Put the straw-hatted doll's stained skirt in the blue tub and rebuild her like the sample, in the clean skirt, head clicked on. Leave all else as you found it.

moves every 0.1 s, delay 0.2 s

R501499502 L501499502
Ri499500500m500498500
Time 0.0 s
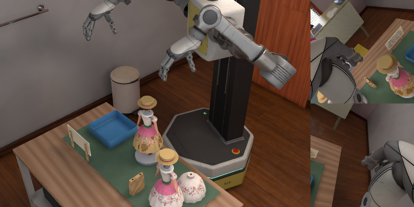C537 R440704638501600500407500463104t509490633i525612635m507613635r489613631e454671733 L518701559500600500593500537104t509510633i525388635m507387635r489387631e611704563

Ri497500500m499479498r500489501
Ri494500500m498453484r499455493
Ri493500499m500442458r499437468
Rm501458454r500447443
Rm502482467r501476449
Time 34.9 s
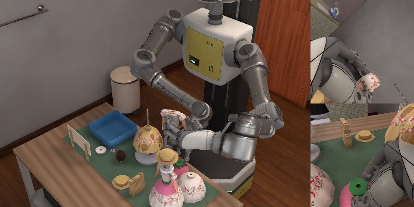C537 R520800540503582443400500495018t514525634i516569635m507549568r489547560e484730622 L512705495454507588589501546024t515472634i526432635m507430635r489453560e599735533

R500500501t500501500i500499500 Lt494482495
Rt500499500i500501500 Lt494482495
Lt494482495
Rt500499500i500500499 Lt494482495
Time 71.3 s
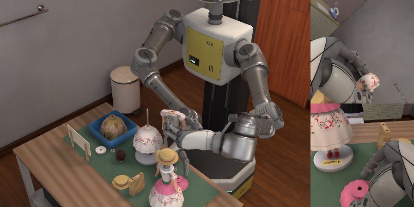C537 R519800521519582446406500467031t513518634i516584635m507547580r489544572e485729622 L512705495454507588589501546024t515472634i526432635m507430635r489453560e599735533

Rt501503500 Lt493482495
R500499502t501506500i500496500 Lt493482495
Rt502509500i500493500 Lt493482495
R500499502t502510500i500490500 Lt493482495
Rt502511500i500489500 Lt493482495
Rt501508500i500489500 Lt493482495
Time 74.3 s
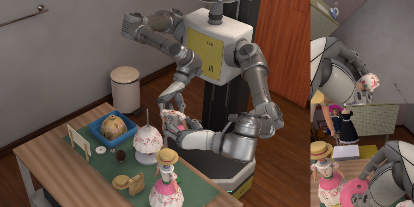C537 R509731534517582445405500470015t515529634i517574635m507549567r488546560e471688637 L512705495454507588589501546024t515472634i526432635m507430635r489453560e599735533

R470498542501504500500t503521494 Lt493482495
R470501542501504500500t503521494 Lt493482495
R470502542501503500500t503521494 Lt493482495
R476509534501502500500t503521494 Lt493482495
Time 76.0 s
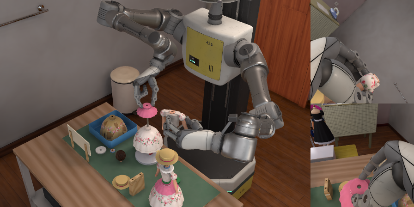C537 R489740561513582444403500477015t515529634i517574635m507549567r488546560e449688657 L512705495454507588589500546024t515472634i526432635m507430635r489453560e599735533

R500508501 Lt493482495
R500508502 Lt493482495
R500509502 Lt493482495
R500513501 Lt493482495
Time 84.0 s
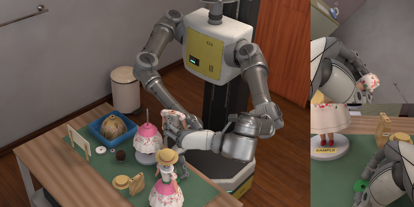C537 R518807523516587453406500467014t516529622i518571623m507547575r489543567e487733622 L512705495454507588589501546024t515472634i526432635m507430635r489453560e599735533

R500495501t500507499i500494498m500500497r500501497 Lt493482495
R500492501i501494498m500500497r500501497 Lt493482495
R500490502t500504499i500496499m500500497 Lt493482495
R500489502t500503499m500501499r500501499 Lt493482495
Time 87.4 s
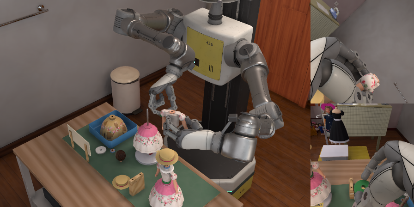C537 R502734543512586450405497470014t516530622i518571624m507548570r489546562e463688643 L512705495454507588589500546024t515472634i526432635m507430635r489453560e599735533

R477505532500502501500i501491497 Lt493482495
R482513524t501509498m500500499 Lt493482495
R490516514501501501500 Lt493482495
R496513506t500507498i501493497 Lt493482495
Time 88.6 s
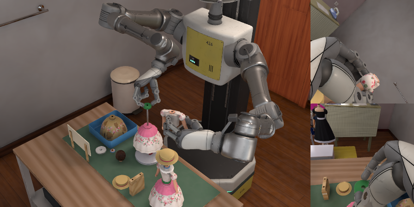C537 R490740559509586450404494473013t516530623i518571624m507547571r489545563e451689654 L512705495454507588589500546024t515472634i526432635m507430635r489453560e599735533

R500507502 Lt493482495
R500508502 Lt493482495
R500509502 Lt493482495
R500511502 Lt493482495
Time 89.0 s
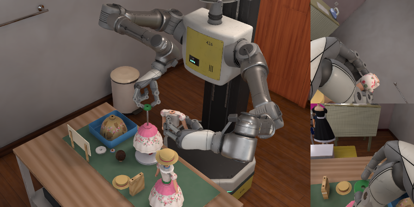C537 R490743559509586450404494473013t516530623i518571624m507547572r489545563e451691654 L512705495454507588589500546024t515472634i526432635m507430635r489453560e599735533

R500516501 Lt493482495
R500521501e497519494 Lt493482495
R500525502e497520494 Lt493482495
R500526502 Lt493482495
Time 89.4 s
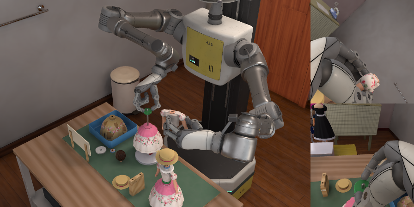C537 R490751559509586450404494473013t516530623i518571624m507547572r489545563e450695652 L512705495454507588589501546024t515472634i526432635m507430635r489453560e599735533

R500524502 Lt493482495
R500519502 Lt493482495
R500513501 Lt493482495
R500507501 Lt493482495
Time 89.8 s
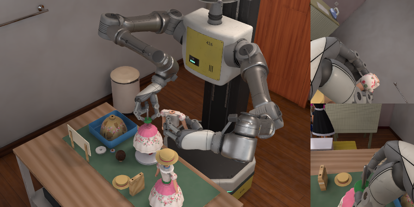C537 R490761559509586450404494473013t516530623i518571624m507547572r489545563e450701650 L512705495454507588589501546024t515472634i526432635m507430635r489453560e599735533

Lt493482495
Lt493482495
Lt493482495
Lt493482495
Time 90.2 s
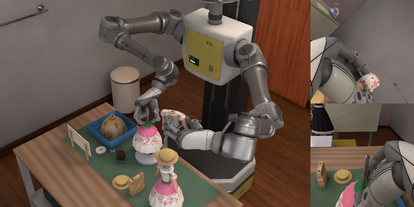C537 R489763559509586450404494473013t516530623i518571624m507547572r489545563e450703650 L512705495454507588589501546024t515472634i526432635m507430635r489453560e599735533

R500499502t500502499i500498499r500500501 Lt493482495
Rt500499500i500499500r500500499 Lt493482495
R500498501i500501500r500500499 Lt493482495
R500498501t500499500r500500499 Lt493482495
Rt500499500i500502500 L500499504t493482495
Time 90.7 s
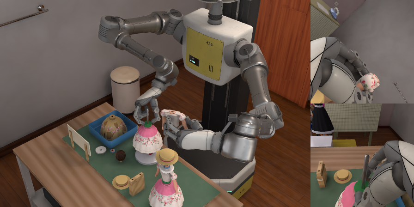C537 R489763559509586450404494473014t516529622i518571624m507547572r489545562e449702650 L512705495454507588589500546024t515472634i526432635m507430635r489453560e599735533

Rt499496500i499504500m500500504r500499504 L498500509t493482495
R499497504t499493500i499507500m500499506r500499506 L495503517501500501500t493482495
R498494507t499491500i499509500m500500506r500499506 L492505527501500502500t493482495
R498491511m500500504r500499505 L489507534502500503500t493482495
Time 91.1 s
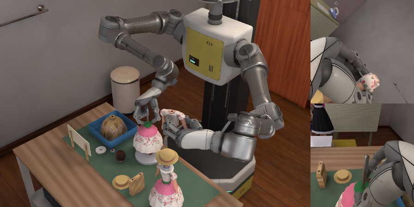C537 R489763559509586450404494473018t516527623i517574624m507547574r489544564e449702650 L511705497454507588589501546024t515472634i526432635m507430635r489453560e601739533

R497489515499499500500m500500503 L488508538502501503500t493482495
R496487520500497500500r500500502 L487509540502501503500t493482495
R496487526500493500500 L486508541502500503500t493482495
R496487531500488500500 L486508541503500503500t493482495e509521506
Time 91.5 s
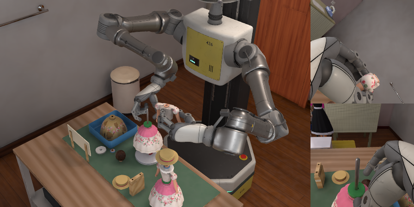C537 R488759565510586450404494472029t514519622i517582624m507547580r489543571e446699656 L506710513454502589589503546024t515472634i526432635m507430635r489453560e607751536

R496488535500485500500 L487509541503501503500t493482495e507519506
R497489535500484500500 L487509541502501503500t493482495e504518506
R498490531501486500500 L486509540502501503500t493482495
R498492524501489499500 L486509540502501503500t493482495
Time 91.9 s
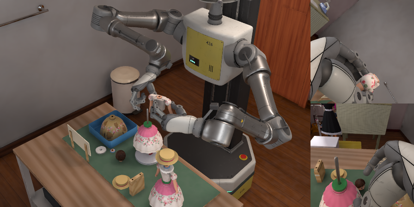C537 R487754578518586452411494455029t514519622i517582624m507547580r489543571e437696673 L500713529455498589589505545024t515472634i526432635m507430635r489453560e612759538

R499495516500492499500 L487509539502500503500t493482495
R499497509500496500500 L487511539502500503500t493482495
L488511538502500503500t493482495
L490515531502501502500t493482495
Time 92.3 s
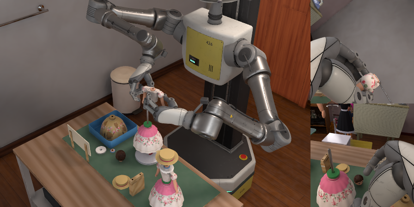C537 R487751587525586455419494442029t514519622i517582624m507547580r489543571e433695683 L494718548455492589589508545024t515472634i526432635m507430635r489453560e613766541

L493520522t493482495
L496524513500500501500t493482495e500515507
L498525506t493482495
L500522502500500500500t493482495
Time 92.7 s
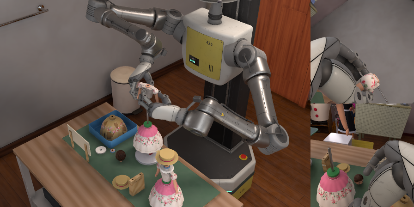C537 R487751587525586455419494442029t514519622i517582624m507547580r489543571e433695683 L490725558456490589589509545024t515472634i526432635m507430635r489453560e613773544

L500515501t493482495
L500509501t493482495
Lt493482495
Lt493482495
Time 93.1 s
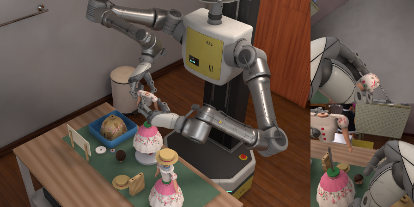C537 R487751587525586455419494442029t514519622i517582624m507547580r489543571e433695683 L490734558456489589589509545024t515472634i526432635m507430635r489453560e613778547

Lt493482495
Lt493482495
Lt493482495
Lt493482495
L501499501t493482495
L501499500t493482495
Lt493482495
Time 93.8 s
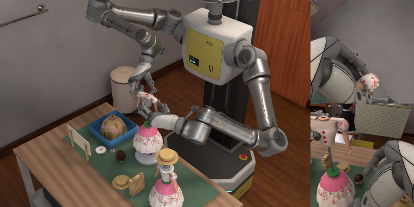C537 R487751587525586455419494442029t514519622i517582624m507547580r489543571e433695683 L490734558456490589589509545024t515472634i526432635m507430635r489453560e613778547

Lt493482495
Lt493482495
L500499502t493482495
L499500503t493482495
L499501503t493482495
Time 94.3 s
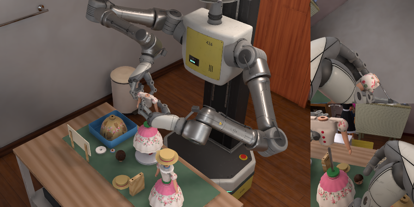C537 R487751587525586455419494442029t514519622i517582624m507547580r489543571e433695683 L490735558456490589589509545024t515472634i526432635m507430635r489453560e613778547

L499502502t493482495
L500503501t493482495
L500506501t493482495
L500508502t493482495
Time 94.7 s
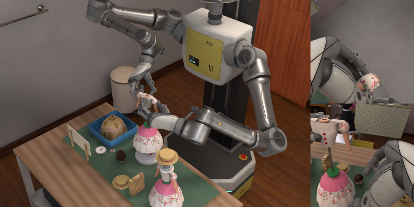C537 R487751587525586455419494442029t514519622i517582624m507547580r489543571e433695683 L490736558456489589589509545024t515472634i526432635m507430635r489453560e613779547

L500509502t493482495
L500509501t493482495
L500513501t493482495
L501518502t493482495
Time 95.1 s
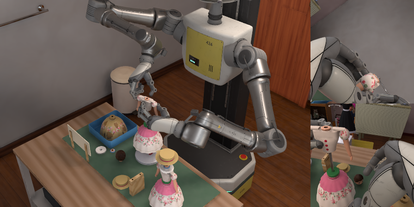C537 R487751587525586455419494442029t514519622i517582624m507547580r489543571e433695683 L490740558456489589589509545024t515472634i526432635m507430635r489453560e613781549

L501519502t493482495
L500518502t493482495
L500515502t493482495
L500511502t493482495
